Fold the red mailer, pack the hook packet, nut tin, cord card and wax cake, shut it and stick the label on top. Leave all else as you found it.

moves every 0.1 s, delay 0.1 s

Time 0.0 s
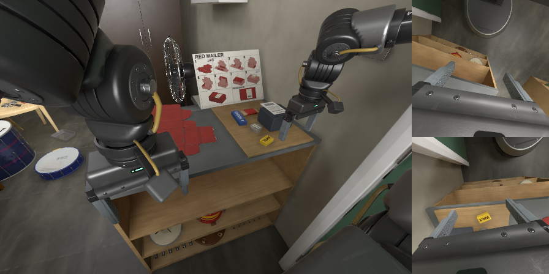C539 R574584360500600500410500456110e611498312 L476570290500600500410500456110e418486265

hold
B502500503
B506500511
B511500523
R498500502 B517501535
R497500502 L497501501 B522501545
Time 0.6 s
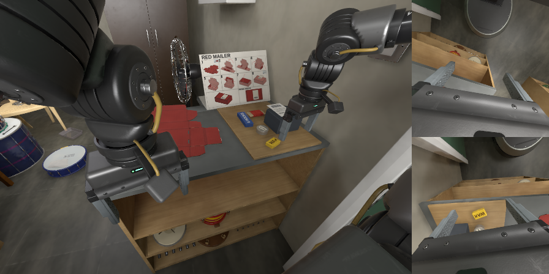C538 R574584361500600500410500456110e613499310 L475570290500600500410500456110e418486266

B527501553
R498500500 L498500500 B531502560
R499500500 B535502570
R497500501 B537503574
B540503578
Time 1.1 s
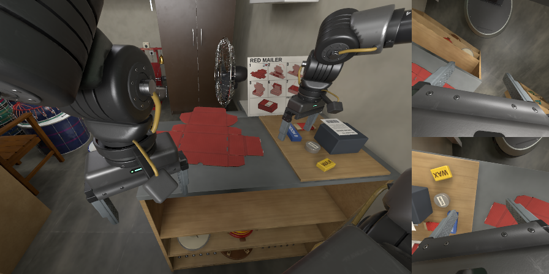C539 R574584361500600500410500456110e611498313 L475570290500600500410500456110e417486265

B541503580
B540503579
B540503580
B538503575
B536503571
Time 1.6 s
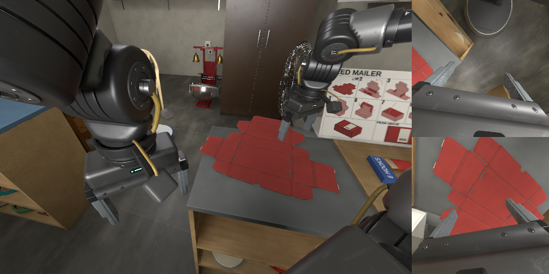C539 R574584361500600500410500456110e614498308 L475570290500600500410500456110e420486265

B533502565
B530502557
R501499498 B524502548
R502499498 B520501540
B514501526
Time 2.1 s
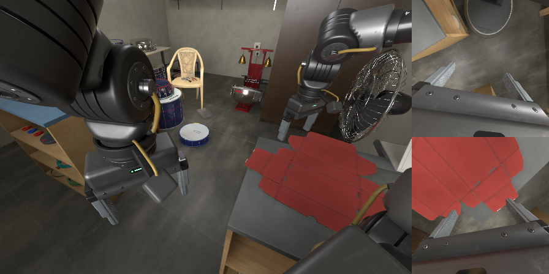C539 R574584360500600500410500456110e611498312 L476570290500600500410500456110e418486264

R502499498 B508501516
R503500498 L502499499
B500501497
B500501487
B500501477
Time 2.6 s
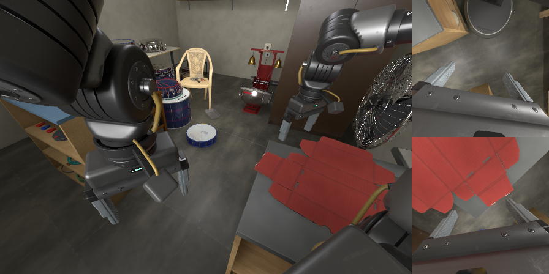C539 R575584360500600500410500456110e611498313 L476570290500600500410500456110e418486264

L500501501 B500501468
R501500500 B500501459
L502500500 B500501451
B500501443
R501500499 B500501438
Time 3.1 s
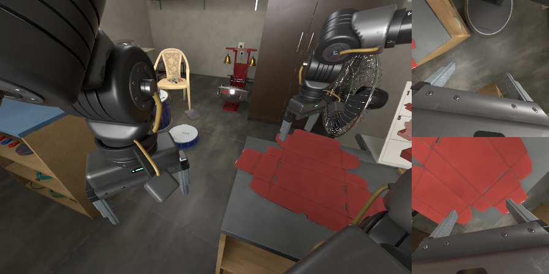C539 R575584360500600500410500456110e612498312 L476570290500600500410500456110e418486265

B500501432
B500501426
R501499499 B501501422
B501501420
B501501418
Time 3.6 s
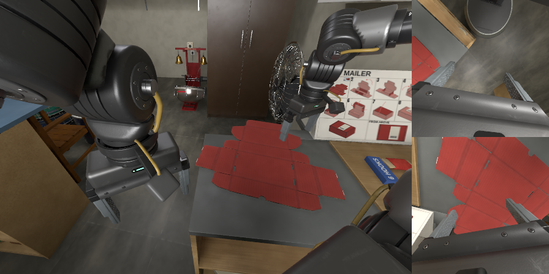C539 R575584360500600500410500456110e609499315 L476570290500600500410500456110e417486262

B500501415
B500501416
B501501416
B501501419
B501501421
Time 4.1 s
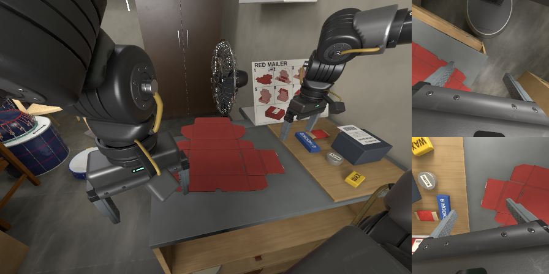C539 R575584360500600500410500456110e609499315 L476570290500600500410500456110e416486262

B501501424
B501501429
B501501436
B501501443
R498499500 B501501449
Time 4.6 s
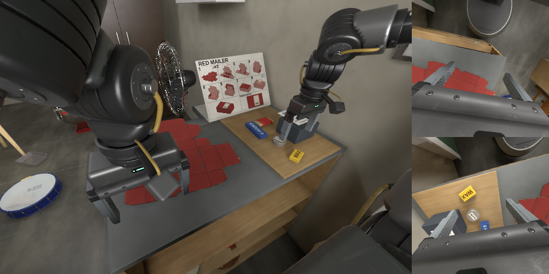C539 R575584360500600500410500456110e612499312 L476570290500600500410500456110e418486265

B501501457
R499500500 B501501466
R499500500 B501501474
B501501483
R498499501 L498500499 B500501492
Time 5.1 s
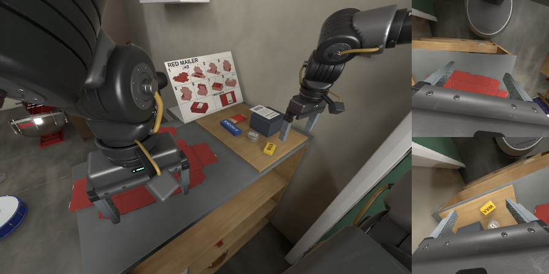C539 R575584360500600500410500456110e612499312 L476570290500600500410500456110e418486265

hold
hold
hold
hold
hold
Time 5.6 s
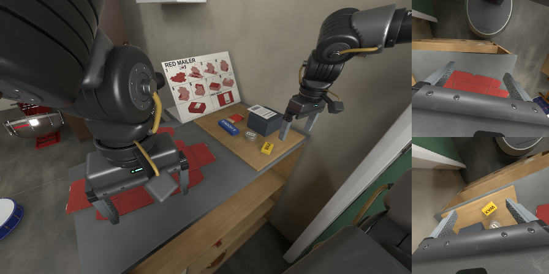C539 R575584360500600500410500456110e611498312 L476570290500600500410500456110e418486265

hold
B500500500
R500496500e500497500 L500496500e500497500
R500489500e500490500 L500490500e500490500
R500481500e500481500 L500481500e500481499
R500474499e499475499 L500474499e500475498
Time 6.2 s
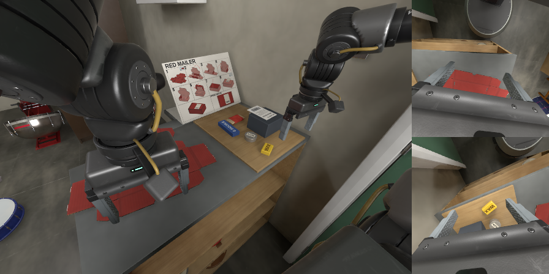C539 R575584360500600500410500456110e611499312 L476569290500600500410500456110e418487264

R499471499e499473498 L500470499e500473497
R499472500e499475499 L499473499e500475498
R500476500e500477500 L499477500e500477500
R500477500e500477500 L500478500e500477501
R500479500e501477501 L500478500e500477501
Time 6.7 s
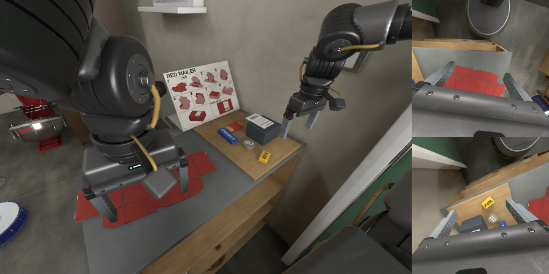C539 R575582360500600500410500456110e611497311 L476568290500600500410500456110e418485264

R500483500e501480503 L500483500e500480504
L500491500e500488503
Le500496502
R500500500
hold
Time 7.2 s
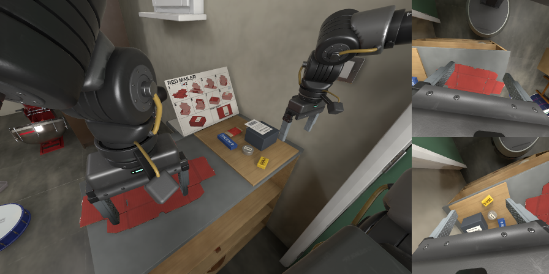C539 R575585360500600500410500456110e611499312 L476570290500600500410500456110e418486265

hold
hold
B500500503
B500500514
B500500530
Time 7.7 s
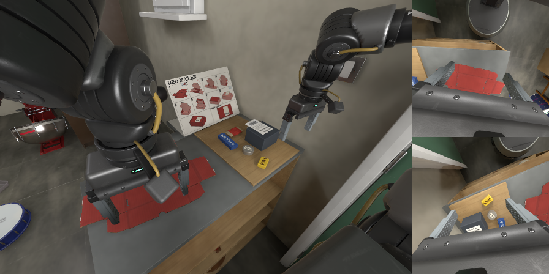C539 R574584360500600500410500456110e612498312 L476570290500600500410500456110e418486265

R498500500 L498499500 B500500547
R496499500 B500500559
R496499500 L497500499 B500500567
L498500499 B500500570
R500500500 B499500570
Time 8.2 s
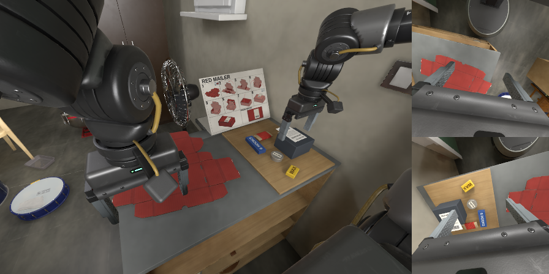C539 R574584361500600500410500456110e614498309 L475570290500600500410500456110e419486267

B499500564
B499500553
B500500540
R502500499 B500500524
L502500500
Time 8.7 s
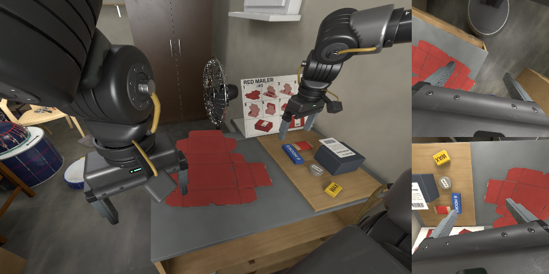C539 R574584361500600500410500456110e612498312 L475570290500600500410500456110e418486265

R503500499
hold
hold
L499500500
hold
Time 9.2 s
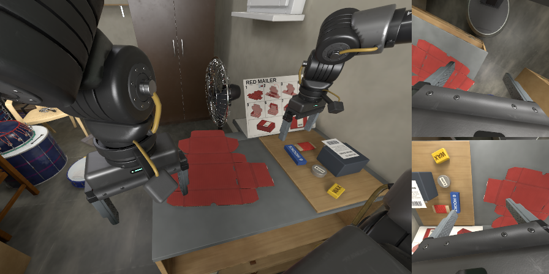C539 R574584360500600500410500456110e611498312 L475570290500600500410500456110e418486265

hold
hold
hold
R501500500
R503501502501499501500
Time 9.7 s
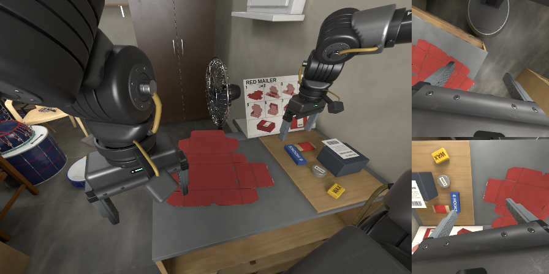C539 R575584360500600500410500456110e611498312 L476570290500600500410500456110e418486265

R508503504503499502500
R514505506506498503500
R519509507507497503500e522513487
R521512509509495504500e525517485
R521516511510495505500e529524485
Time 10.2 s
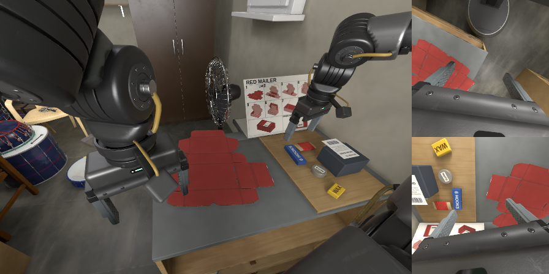C539 R580587363496600508412500453110e618502309 L475570290500600500410500456110e418486265

R519520513512494505500e533532485
R517525514513492505500e533539486
R512529515514490505500
R504533516514490504500
R493535517515489504500e521553497
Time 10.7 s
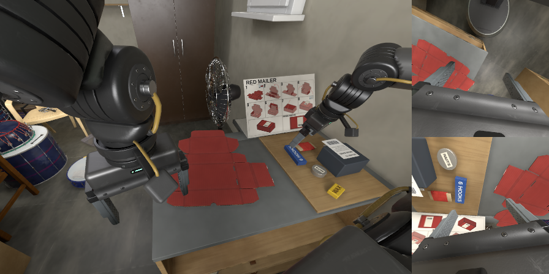C539 R588599370484595527419503442110e633519302 L475570290500600500410500456110e418486265

R482535519515487503500e516557503
R472532520516485502500e509559509
R463529521516485500500e502555515
R455524521516485499500e495550520
R448518521516484498500e490546524
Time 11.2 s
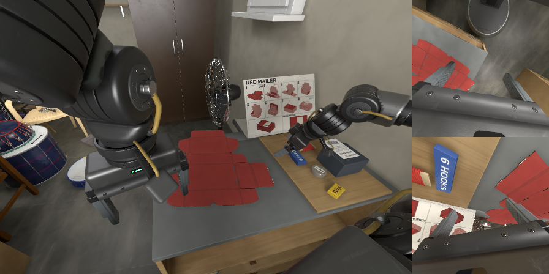C539 R574616381471584546436520425110e638551307 L475570290500600500410500456110e418486265

R445512519516484498500e485539526
R444506517516485497500e481530527
R446500515515487496500e479523528
R451496511514488496500e478517525
R455494509512489496500e480513523
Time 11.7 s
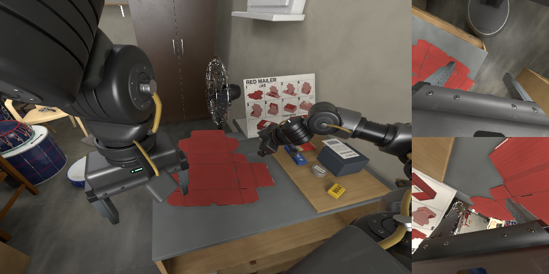C539 R548618389463572558458543420110e629566320 L476570290500600500410500456110e418486264

R463494506511491496500e481509519
R470493505509493497500
R480495503506495498500
R488497501503497499500
hold
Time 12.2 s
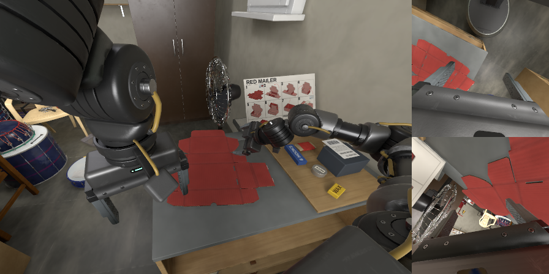C539 R535616391459566563469555422110e622569327 L476570290500600500410500456110e418486264

hold
hold
R511511494491500488460e486490514 L496512519503482500486
R523521488482501475460e469485530 L493524538505465500473
R528522488480502471460e463481534 L491529545506460500500
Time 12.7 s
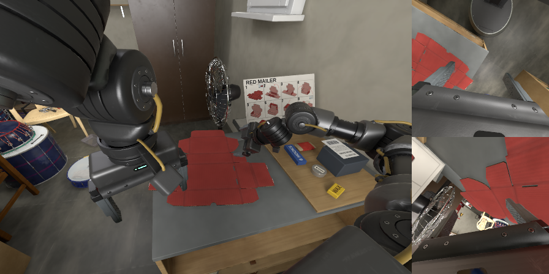C538 R537619390466574558474552419109e621569329 L475573295500600502417501444110e417487266

R525519490482502474460e466481529 L491525539506466499500
R522515490484501478460e467470525 L493520532506470499500
R521512489485501480460e469464521 L495519530506470499500e502512508
R516507492490501486460e478471514 L493525538507463498500e505523520
R508502497496501493460 L491530550509455496460
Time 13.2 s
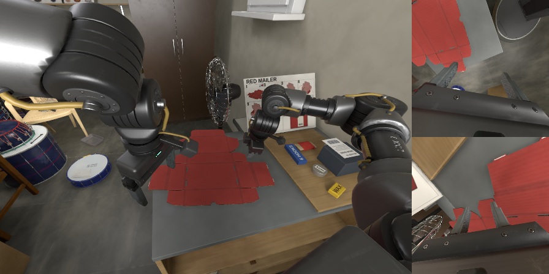C538 R549626385501594533490533406031e604553343 L471585315497599512469510406084e421497277

R502502500499501498469 L490536557510449494471
L489537559511447493472
L489536558512447491500
L489536557512448490486
R499499499 L489536557513448488500
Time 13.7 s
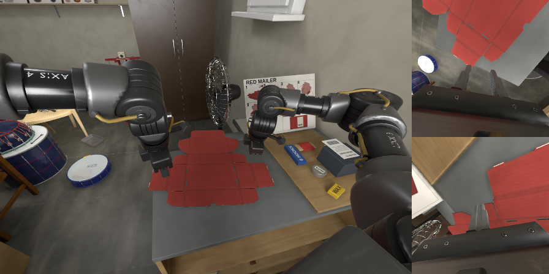C539 R549627384503594533490533406000e603553343 L466603343494597524554523419028e424518290

L489537558513449487485
L489537559513449485500
L489536558513450484486
L489535558514450483500
L490534555514452483500
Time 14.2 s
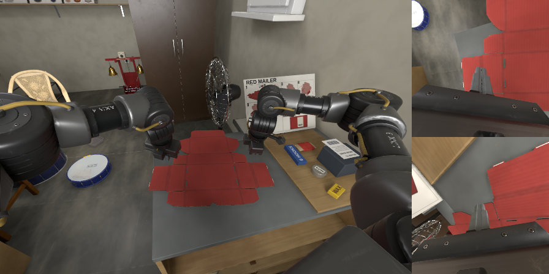C539 R549627384503594533490533406000e603553343 L461619368492593536598514485000e430537296

L493524538510467488500
L496511517506485494500
hold
L499498500
L500499500
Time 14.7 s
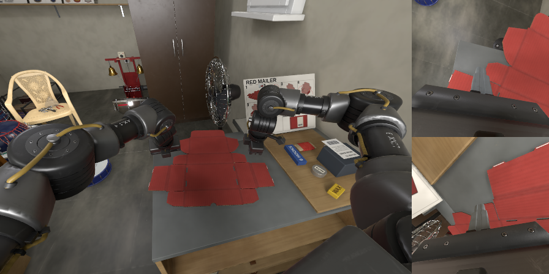C539 R549628384503594533490533406000e602553343 L459627380490590542597500523000e438551298

hold
hold
hold
L500499500
hold
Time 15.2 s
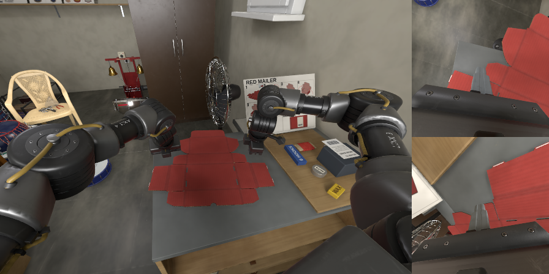C539 R549628384503594533490533406000e603553343 L459627381490590543597500523000e438551298

hold
hold
R501512497e500499500 L501513498
R502523494e500499500 L502524495
R501525494e501499499 L502526495
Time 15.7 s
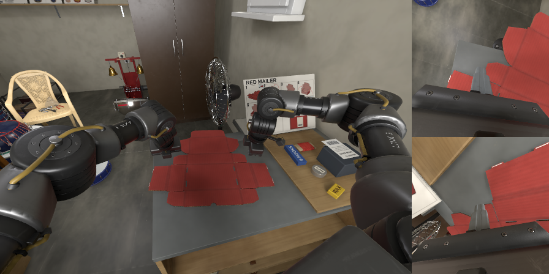C539 R550632383503595533490533406000e603553343 L459632380490590543597500523000e438554299

R501518497e499501501 L501518498
R500510499 L500511500
R500508500 L500508499
hold
hold
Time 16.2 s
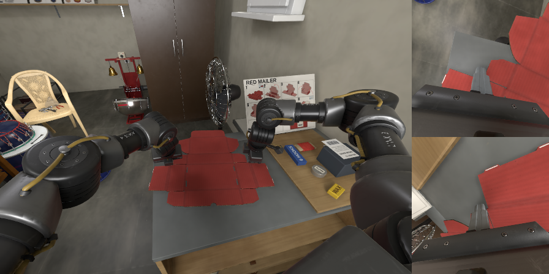C539 R550638383503594533490533406000e602554343 L460638379490590543597500523000e438558299

hold
L500500500
hold
L500500500
R500501499 L500501500
R500502499 L500502500
R500503500 L500503500
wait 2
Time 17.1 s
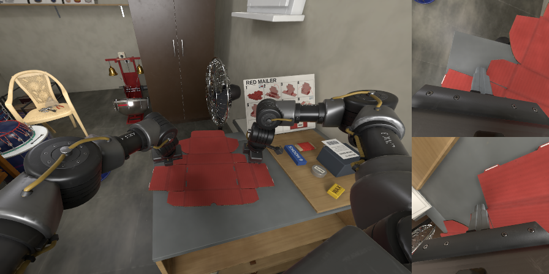C539 R550638383503594533490533406000e602554344 L459638380490590543597500523000e438558299

R497503496 L500503496
R494502492e495495502 L500503492499501500500
R490502487499499500500e492492504 L498503485
R487502481e490492505 L495502478
R483502476499498500500e488493506 L490502470
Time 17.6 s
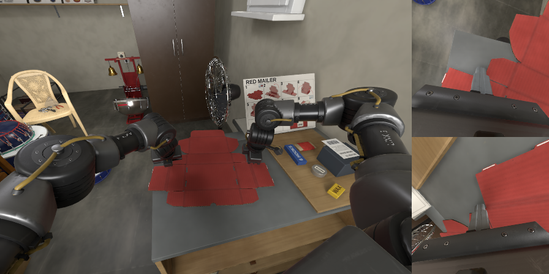C539 R548638380504594534491534406000e600551344 L459637376490589544597500523000e431556298

R481502474499497501500e487491506 L486502467
R479502473498497501500e484492507 L485502466
R479502473498497501500e484496507 L484502465
R478502471498496501500e480493508 L483503464
R478502471e479490508 L484502464
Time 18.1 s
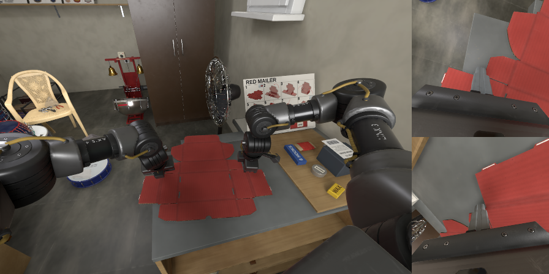C539 R541638369503594534494534406000e593547348 L452637361490589544597500523000e413553295

R478502470499496501500e474493509 L483502464
R477502471499496501500e474497509 L483503465
R477502472499496501500e473497508 L483504466
R479502472499497501500e469493508 L484505467e477498490
R479502472499497501500e465489507 L485505467e477497491
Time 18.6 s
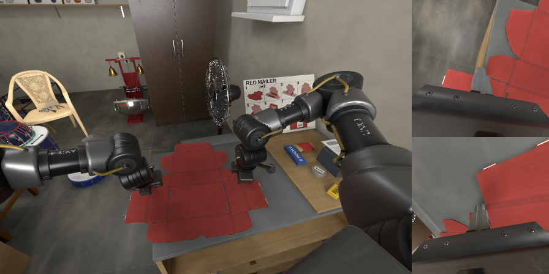C539 R533638358501594534498534406000e583545351 L445638347490589544597500523000e402553292

R478502472498497501500e465491507 L484503467
R479503472495496501500e471495504 L485502466
R479503472491496501500 L485500466
R480503472488497501500 L486500466
R479503471488497501500 L485500467e485488490
